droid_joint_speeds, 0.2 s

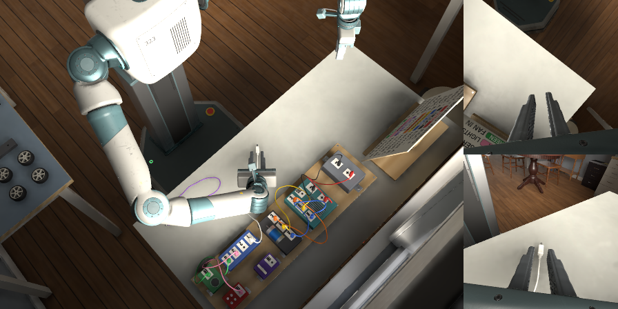R joints 63 21 -97 79 -53 65 -98, 450 45 41, -59 56 -57, 69 72 0, 26. L joints 99 84 -107 124 86 -83 85, 426 475 212, 0 0 -100, -71 71 0, 21. Torso joints 800. Base. Camera 937 -375 1589, -33 21 -92, 68 73 -7

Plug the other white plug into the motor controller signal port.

[-0.09, -0.08, -0.03, 0.01, -0.09, -0.12, 0.01, 0.80, 0.00, 0.00, 0.00, 0.00, 0.00, 0.00, 0.00, 0.84, 0.000, 0.000, 0.000, 0.00]
